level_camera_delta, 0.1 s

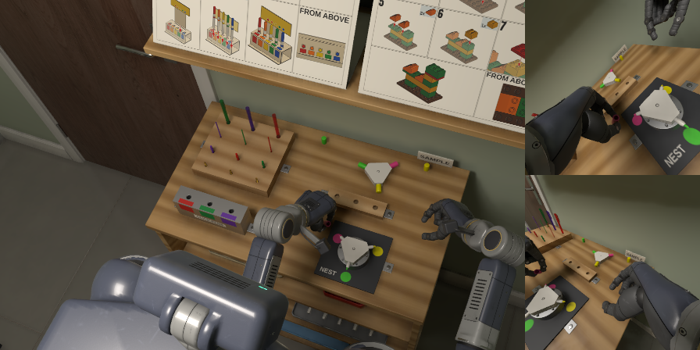R 189 1354 614, -57 82 5, 10 0 100, 14, tips 16 26 124, 15 68 126, 6 43 74, -10 40 66, -22 39 60. L -41 1379 652, 9 99 6, -63 10 -77, 2, tips 15 -35 124, 16 -59 125, 7 -44 67, -10 -41 59, -22 -41 53. Base. Camera 1445, -12 86 50, 99 14 0

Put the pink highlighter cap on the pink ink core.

R472504530500482500501t500499499i500500500m500500500r500500500l500501500 L506494498513503514498t500495499i500504499m500500500r500500500l500500500 B500500500
